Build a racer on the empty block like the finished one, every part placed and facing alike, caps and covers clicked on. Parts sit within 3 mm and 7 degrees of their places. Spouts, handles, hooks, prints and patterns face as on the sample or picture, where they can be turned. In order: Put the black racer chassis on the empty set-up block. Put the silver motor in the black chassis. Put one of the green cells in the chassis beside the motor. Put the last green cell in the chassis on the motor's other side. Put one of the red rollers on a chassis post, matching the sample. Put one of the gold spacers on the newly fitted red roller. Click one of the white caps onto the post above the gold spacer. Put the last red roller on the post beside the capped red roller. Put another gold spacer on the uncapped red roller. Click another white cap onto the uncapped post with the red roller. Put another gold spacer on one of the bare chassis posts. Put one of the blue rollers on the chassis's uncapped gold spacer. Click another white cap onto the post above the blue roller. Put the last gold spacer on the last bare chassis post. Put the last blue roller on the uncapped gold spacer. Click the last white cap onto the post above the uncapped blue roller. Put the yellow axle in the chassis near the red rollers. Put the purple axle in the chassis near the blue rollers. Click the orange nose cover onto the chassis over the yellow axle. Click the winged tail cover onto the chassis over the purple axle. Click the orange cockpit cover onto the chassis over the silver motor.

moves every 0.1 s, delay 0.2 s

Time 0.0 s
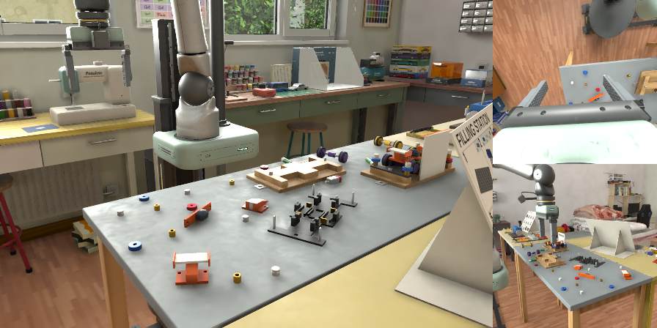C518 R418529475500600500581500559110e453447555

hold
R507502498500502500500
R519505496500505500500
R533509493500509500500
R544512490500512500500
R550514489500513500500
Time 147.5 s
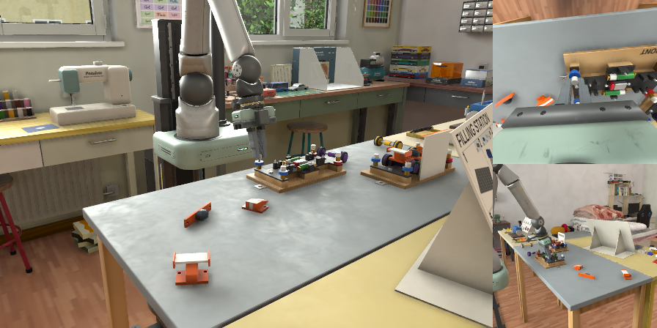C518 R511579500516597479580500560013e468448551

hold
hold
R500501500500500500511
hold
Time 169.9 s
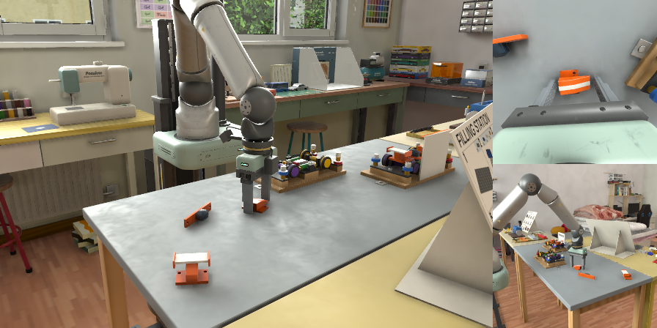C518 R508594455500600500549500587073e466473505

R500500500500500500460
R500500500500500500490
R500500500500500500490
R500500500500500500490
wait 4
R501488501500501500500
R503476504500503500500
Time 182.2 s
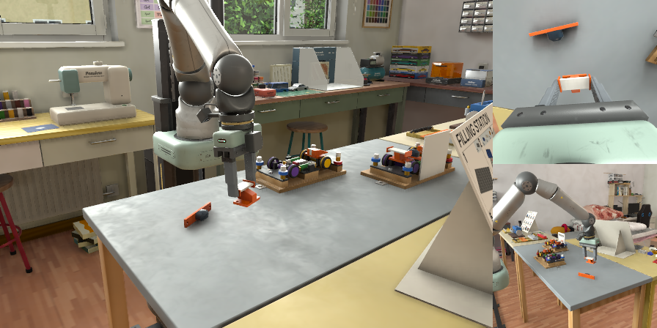C518 R502575440507600496546500589058e457469509

R514493535501482500500e498487516
R515493535501481500500
R514493535500481499500
R514494535500482499500
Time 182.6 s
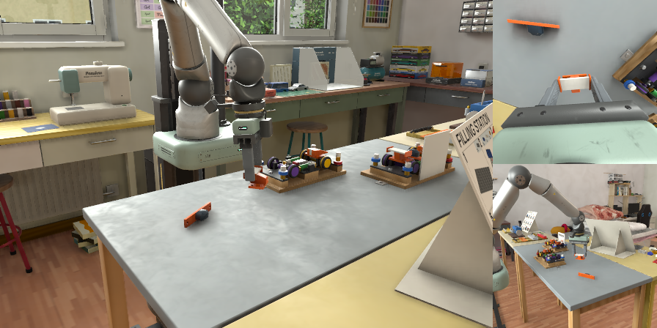C518 R507573453508600498522500598058e455465514

R514494535501482500500
R514493535501482500500
R514493537500482500500
R515494538500482500500
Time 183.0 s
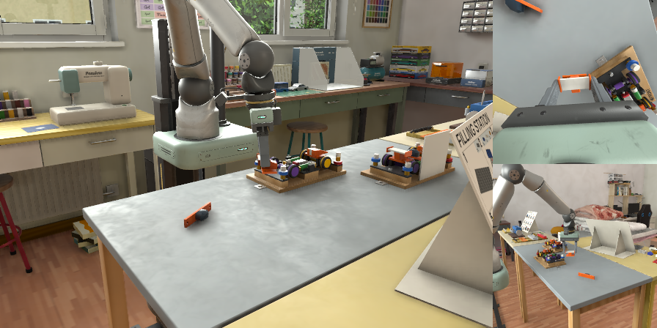C518 R514570471509600501490500600058e456459523

R515497536500481500500
R514500534501481500500
R512506529501482500500
R509510522500483500500
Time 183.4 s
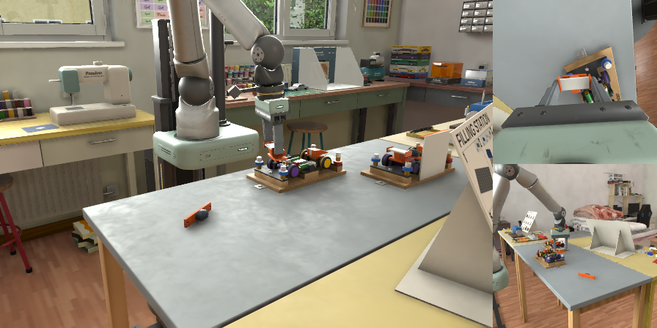C518 R520568487508600503463500593058e457456529

R505511514500486500500
R503510508500490500500e498506490
R502506503500495500500e498504492
hold
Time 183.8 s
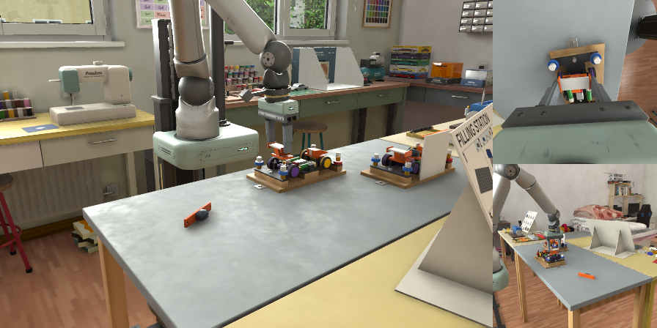C518 R524572495507600505442500581058e458457527

hold
hold
R500502500
R500504500
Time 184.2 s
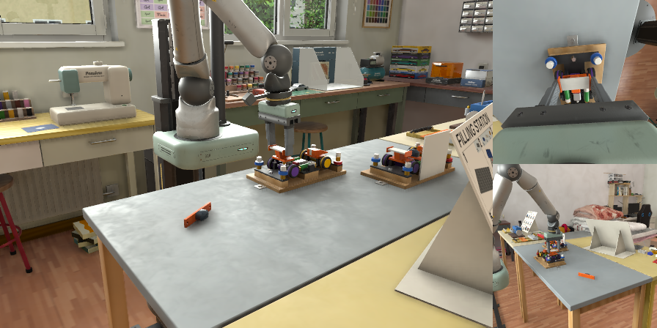C518 R524573496507600505440500580058e458457526

R500505500
R499505500
R500505500
R500505500
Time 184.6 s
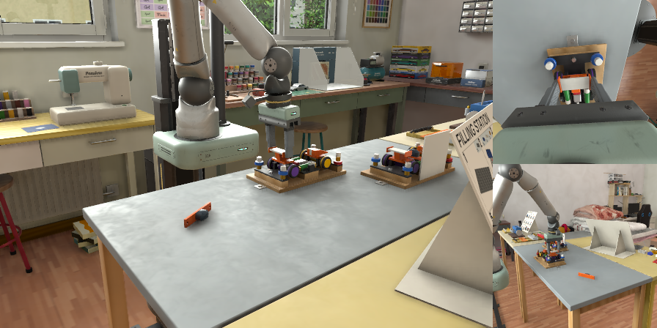C518 R524575496507600505440500580058e458458525

hold
hold
hold
R500501499500500500511
hold
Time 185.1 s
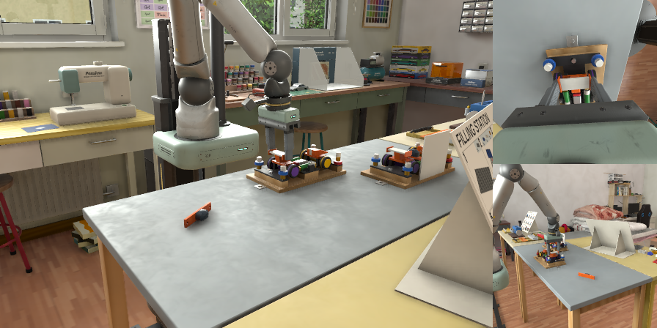C518 R524576496507600505440500580058e459458524

hold
hold
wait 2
R500492501497500504500
R501485501495500507500
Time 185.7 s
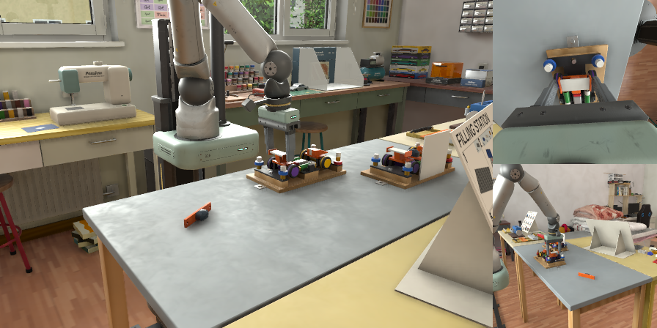C518 R524576496507600505440500580069e459459524

R501488501496500505500
R500496499
R500499500
hold
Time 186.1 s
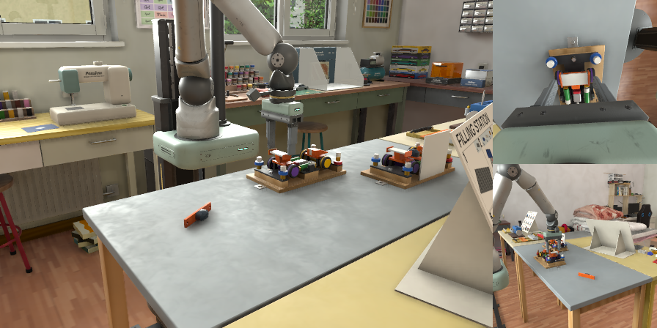C518 R524572496501600500440500580069e462456528

R500500500
R500500500500500500460
R500500500500500500460
R500500500500500500460
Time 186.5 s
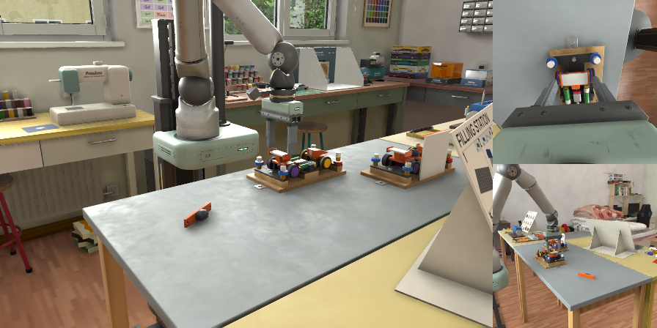C518 R524572496500600500440500580069e462456529

R500500500500500500470
hold
hold
R500501500
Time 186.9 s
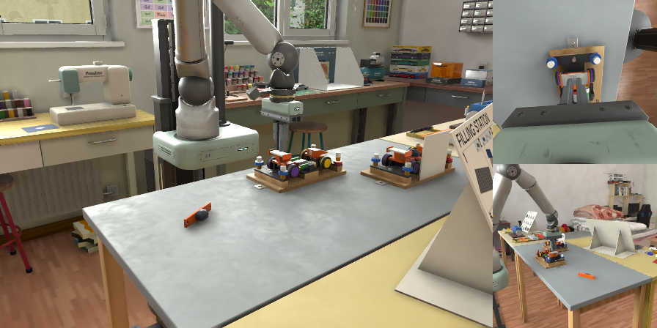C518 R524572496500600500440500580000e462456529

R500504500
R500506500
R500508500
R500510500
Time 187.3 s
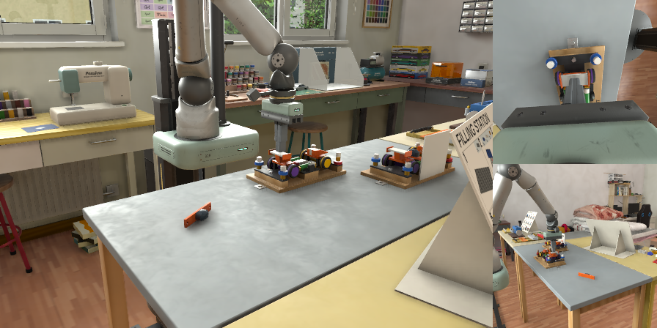C518 R524573496500600500440500580000e462456528

R500513500
R500516500
R500517500
hold
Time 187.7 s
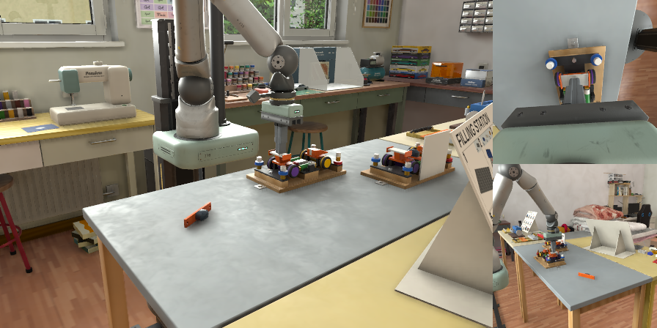C518 R524573496500600500440500580000e463456527

hold
R500508500
R499499499500501501500
R497493497498505503500
R494489492496510505500
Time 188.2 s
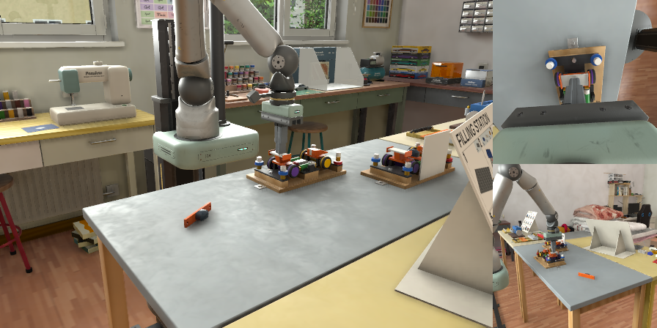C518 R524573496499600500440500580000e463457528

R488491484495513507500
R481496477495515508528
R474501469496515509500
R470505464497515509540
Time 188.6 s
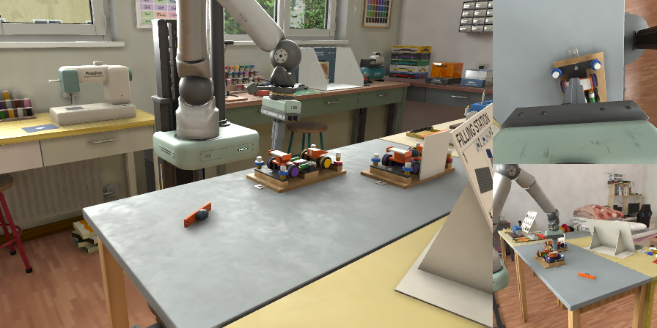C518 R519570489489599495456500590003e465455530

R471507464497515509527
R473507468497515510540e503513479
R474507470497516511500e504515478
R474507470498516510527
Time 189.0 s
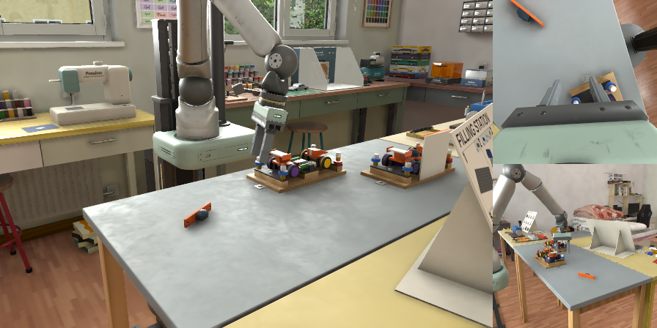C518 R508572476476597494475500597070e466458525

R475507471499515510500
R475507471499515510500
R475507471500515510500
R474507471501515510500
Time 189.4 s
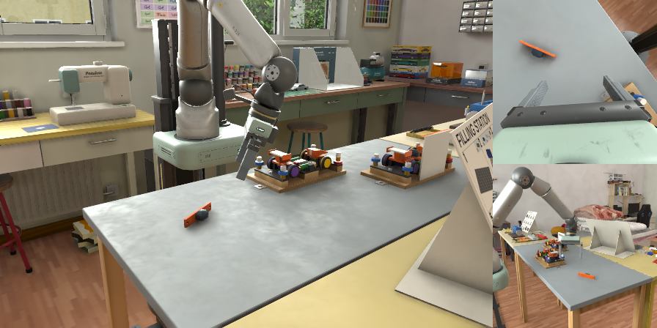C518 R495575461459591501502500600110e469467512

R472508468501515510500
R471509466502515510500
R474510470502515510500
R479510476502514509500
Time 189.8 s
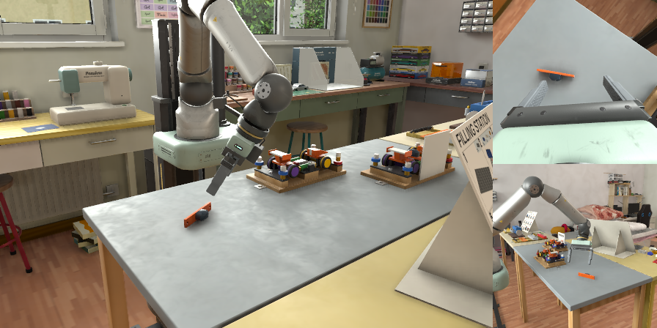C518 R483579447448584514525499597110e471479501

R487507485502511507500
R493505492502508505500
R497503497501504503500
hold
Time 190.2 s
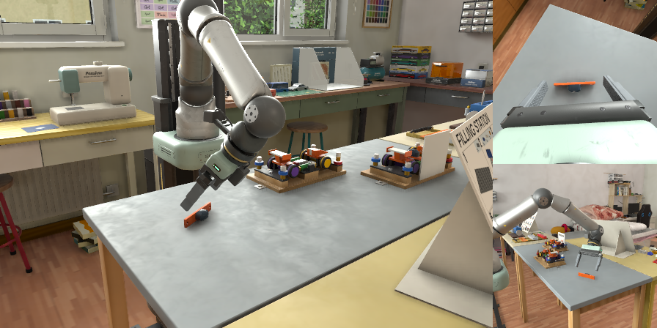C518 R477582440442577527542500591110e474491493

hold
hold
hold
R500507500e497504497
R500514501
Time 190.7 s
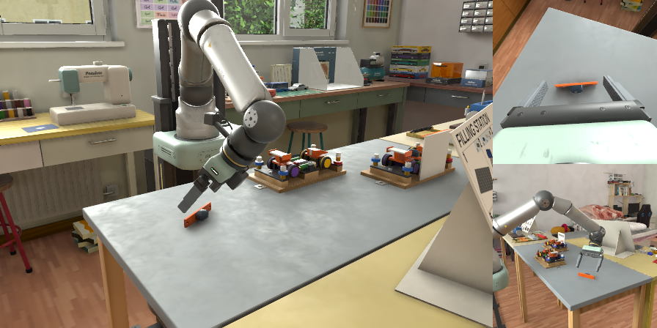C518 R476582440442577527543500590110e474491492

R500518501
R501517500
R500514500
R500509500
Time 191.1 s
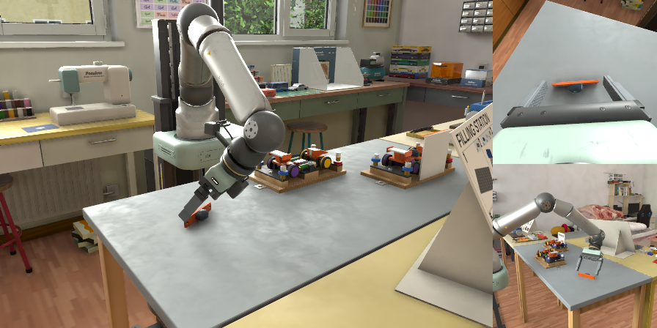C518 R477589440442577528543500590110e474495490

hold
hold
R500500500500500500460
R500500500500500500460
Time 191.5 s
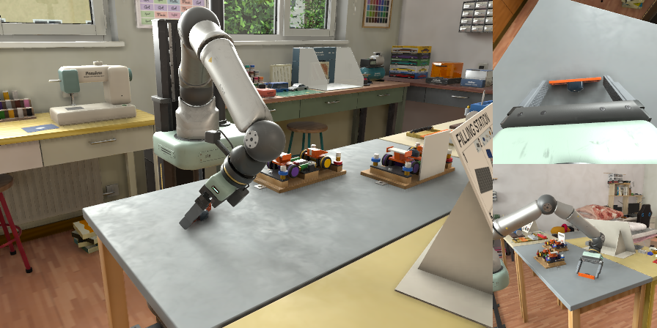C518 R477591440442577527543500590110e474496489

R500500500500500500460
R500500500500500500490
R500500500500500500490
R500500500500500500490
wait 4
R501496501499498498500
R503491502498496495500
R507487505496494490500
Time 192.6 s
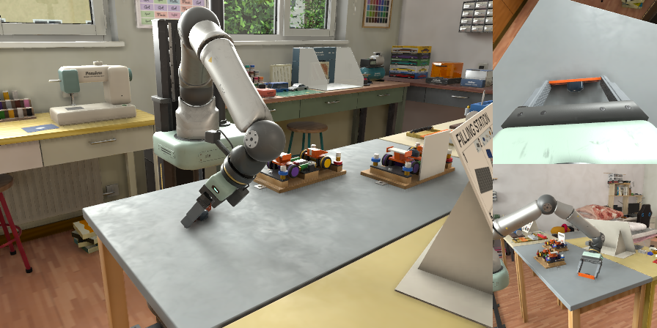C518 R477591440442577527543500590099e474496489

R513486510495491487500
R519484518495490486500
R524484524496490486500
R527486527496490486500
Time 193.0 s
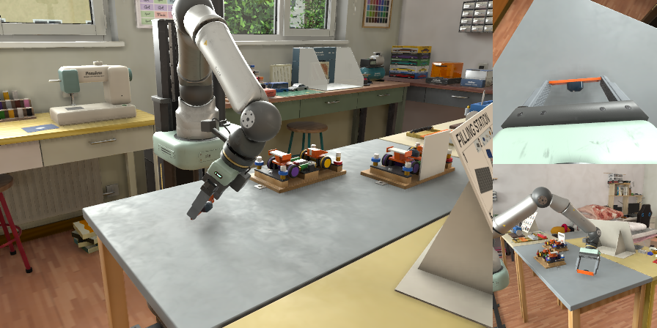C518 R480587442450585518534500594099e470486495

R528487529497490485500e486472526
R527488528498490485500e485476525
R525489526498490485500e486479524
R526490525499490485500
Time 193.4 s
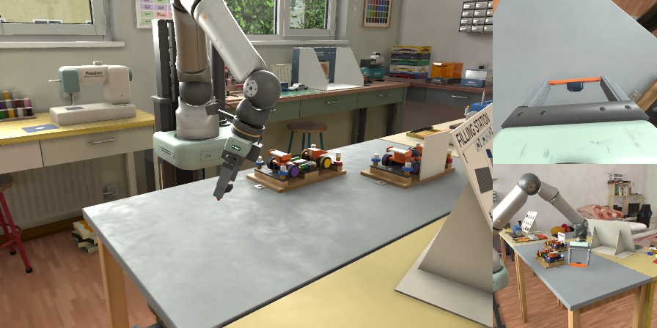C518 R493580455471595505517500599099e463469510

R525489526499490485500
R525489526500490485500
R526489527501490485500
R526489526501490485500
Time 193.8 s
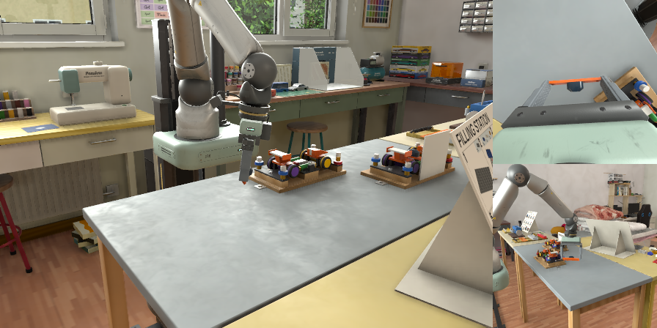C518 R502576465489599500503500600099e459462518

R525488527501489485500
R525488527502489485500
R525488527503490485500e479499504
R525488528504490485500e477503500
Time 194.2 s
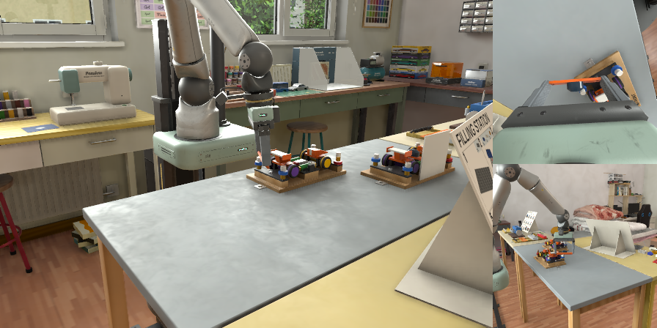C518 R515570479514599501485501599099e452457527

R525488528505490485500
R524490527505490485500
R522492525505490485500
R520498524506489486500
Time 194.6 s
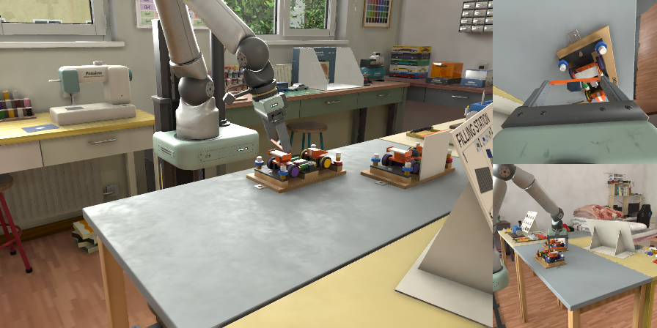C518 R526565491535593511470500595099e442459526

R518504521506489486500
R515510517507490486500
R511516515507490487500
R509522512508490487500
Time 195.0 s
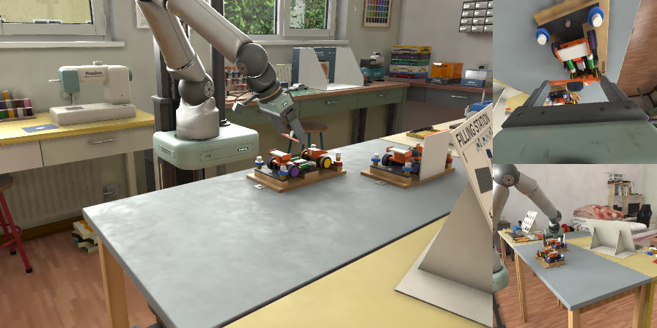C518 R534564500549584523457500590099e435467518

R506525509508490488500
R504523506506492491500
R502517504504495494500
R501509502502498497500
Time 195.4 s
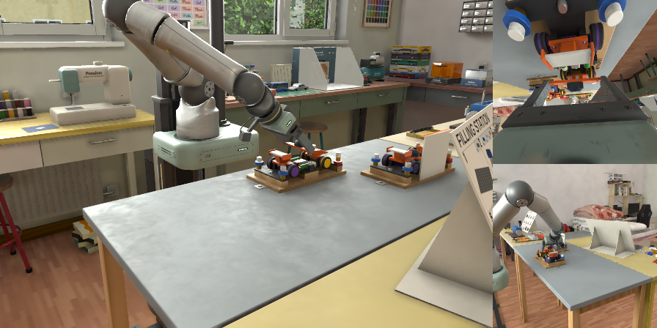C518 R538574506560568543442500581099e425492498

hold
hold
hold
hold
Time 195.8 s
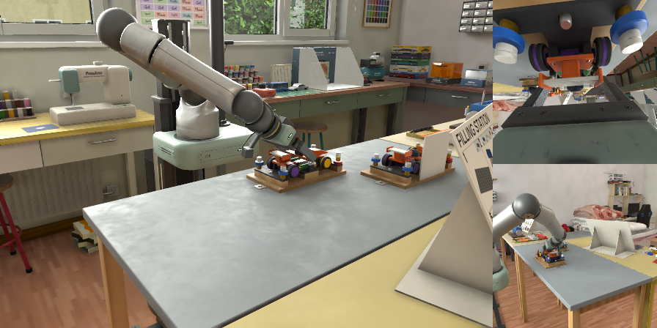C518 R538578507561564546440500580099e425496496

R500501500
R500503500
R500505500
R500505500
R500505500
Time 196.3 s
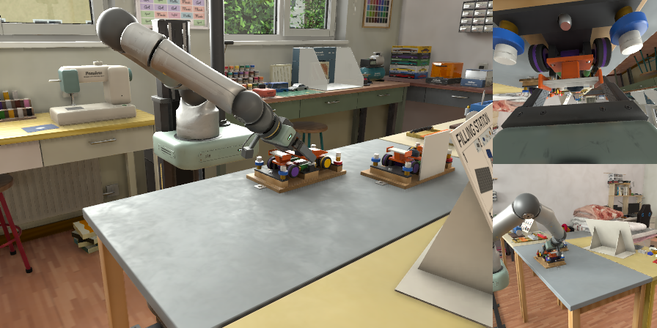C518 R538579507561564546440500580099e425497495

R500505500
hold
hold
R500502499500500500511
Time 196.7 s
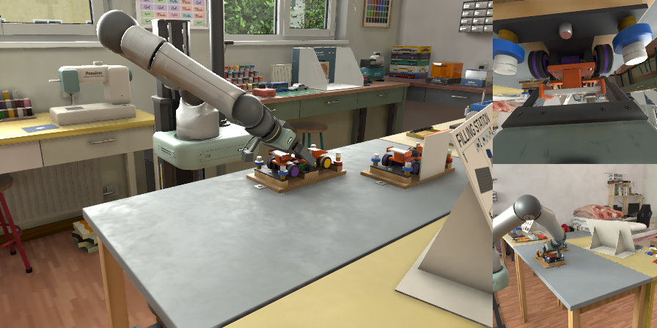C518 R538580507561564546440500580099e425498495

hold
R500500500
hold
hold
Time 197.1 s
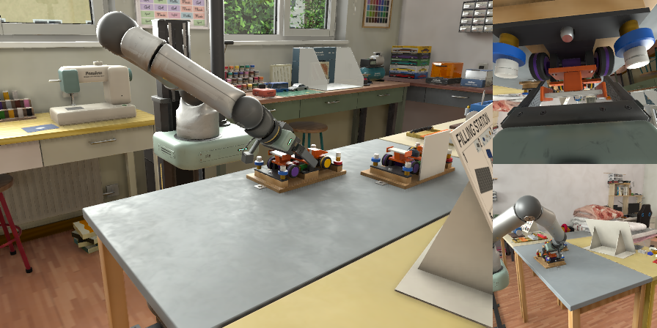C518 R538581507561564546440500580110e425499494

hold
R500491500
R500482500499500501500
R499482500497500504500
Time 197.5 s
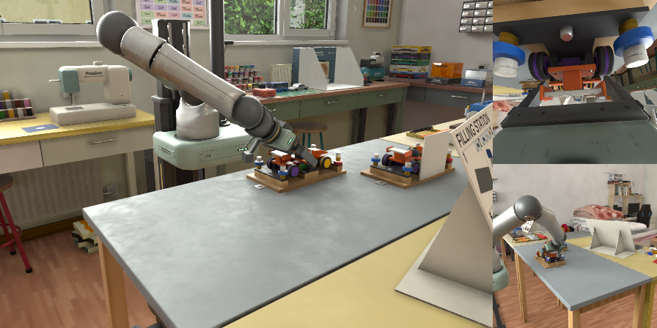C518 R538580507561564546440500580110e425498494

R499489500495499507500
R500494500492499511500
R500497499490500514500
R500498500489500515500
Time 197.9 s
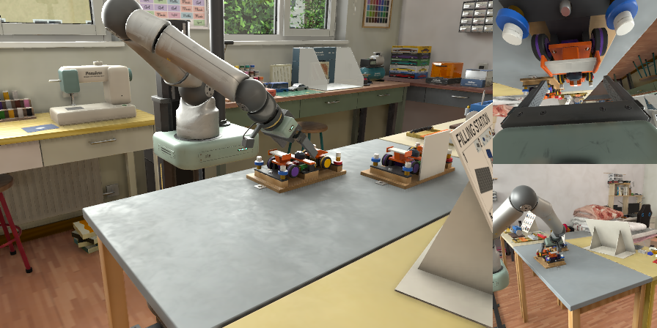C518 R538574507556571543439500579110e427489499

R500499500488500515500
R500500500488500515500
R501501500488500515460
R501501500489500516460
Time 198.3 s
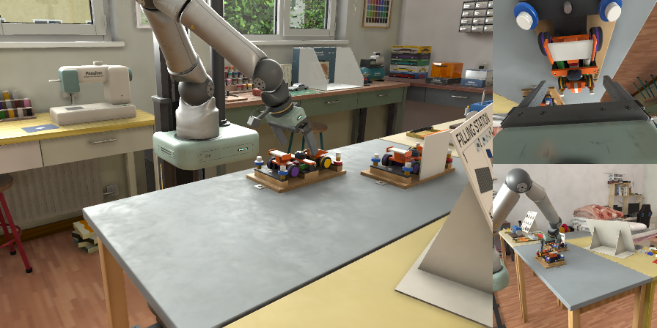C518 R538573507538588529439500579110e443471510

R501501501489500516460
R501501501488500515460
R501501500489500514460
R501501500491500512460
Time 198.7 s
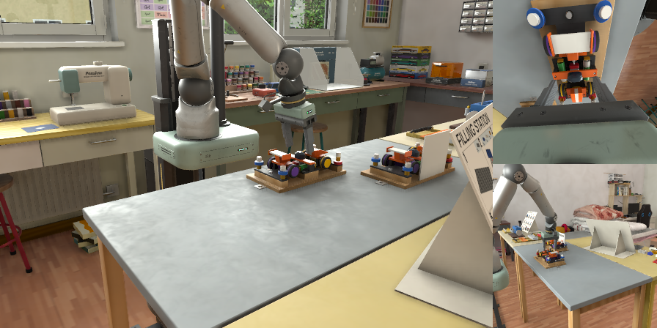C518 R538574507513599510439500579061e464459524

R500502500494500509469
R499504500497500504500
R499507499499500501500
R500509500
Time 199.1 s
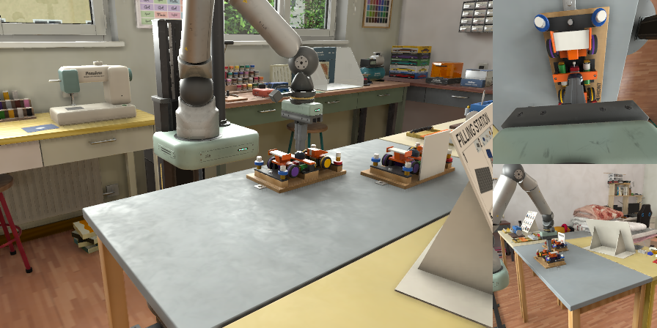C518 R539574507500600501439500580000e472457528

R501510501
R500512501
R500516501
R500517501
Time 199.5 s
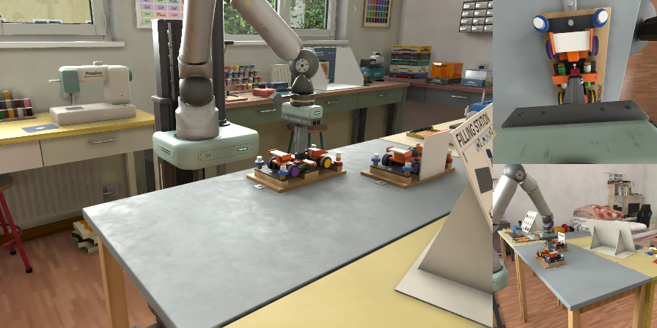C518 R538576507500600500439500579000e473458527

hold
hold
R500508501
R500499501
R500485501
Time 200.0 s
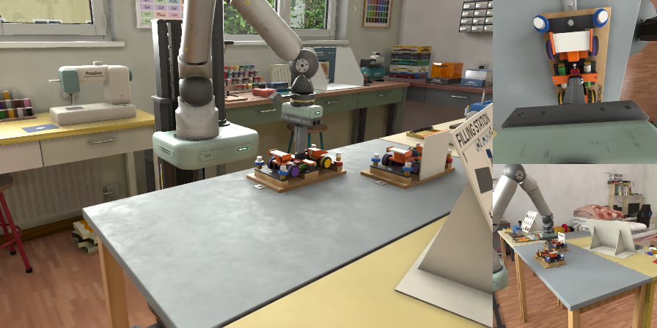C518 R538576507500600500439500579000e473458527

R500470500
R500460500
R500457500500500500540
R500465500500500500540
